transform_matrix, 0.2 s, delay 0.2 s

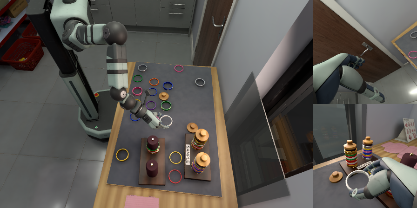R 431 -620 129, 71 16 -68, 23 -97 1, 36, tips 14 5 105, 13 70 105, 5 36 58, -8 34 52. L 498 9 432, 0 0 -100, -100 0 0, 81, tips 13 10 103, 18 -89 104, 3 -89 105, -11 -90 102. Base. Camera 312 -1023 893, 11 55 -83, 98 -18 1
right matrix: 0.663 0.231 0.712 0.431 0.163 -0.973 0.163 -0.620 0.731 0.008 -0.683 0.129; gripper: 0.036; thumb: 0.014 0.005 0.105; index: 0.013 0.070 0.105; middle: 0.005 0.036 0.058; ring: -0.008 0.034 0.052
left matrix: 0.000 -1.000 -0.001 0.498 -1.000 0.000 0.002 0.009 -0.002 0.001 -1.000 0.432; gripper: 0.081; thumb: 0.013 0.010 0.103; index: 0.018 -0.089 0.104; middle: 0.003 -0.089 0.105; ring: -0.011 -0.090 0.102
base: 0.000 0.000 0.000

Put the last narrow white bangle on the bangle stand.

right matrix: 0.662 0.231 0.713 0.375 0.164 -0.973 0.163 -0.682 0.732 0.009 -0.682 0.177; gripper: 0.021; thumb: 0.015 0.018 0.104; index: 0.013 0.059 0.104; middle: 0.005 0.036 0.054; ring: -0.008 0.034 0.049
left matrix: 0.000 -1.000 0.000 0.499 -1.000 0.000 0.002 0.009 -0.002 0.000 -1.000 0.432
